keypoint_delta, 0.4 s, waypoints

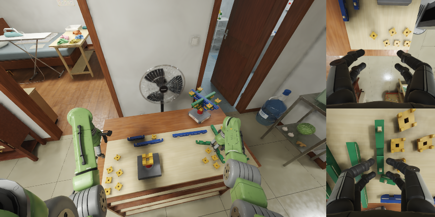R 372 812 442, -1 100 0, -97 -1 -24, 25, tips 18 -21 147, 18 20 147, -18 20 147, -18 -20 147. L -332 642 342, 0 100 0, 16 0 -99, 73, tips 18 45 147, 18 -44 147, -18 -45 147, -18 45 147. Base. Head 5 45. Camera 1684, 0 70 71, 100 0 0

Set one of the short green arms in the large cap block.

R500515500505500501497500499t500499501i500500500m500500500r500500500 L500500500501500496499500504t500500500i500500500m500500500r500500500 B500500500
